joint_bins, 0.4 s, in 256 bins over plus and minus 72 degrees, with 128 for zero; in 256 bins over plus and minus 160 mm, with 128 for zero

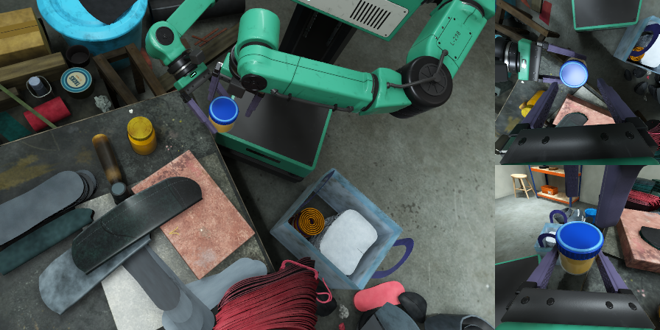R joints -24 18 20 99 -89 80 -94, 359 -162 49, 36 84 -41, 92 -39 0, 66. L joints 82 -6 -83 71 -101 91 -103, 363 -155 142, 3 -7 -100, -1 100 -7, 79. Torso joints 561. Camera 746 -107 832, -36 5 -93, -33 93 17

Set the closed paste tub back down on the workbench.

133 136 140 127 135 131 140 178 120 165 138 169 120 108 130 250 128
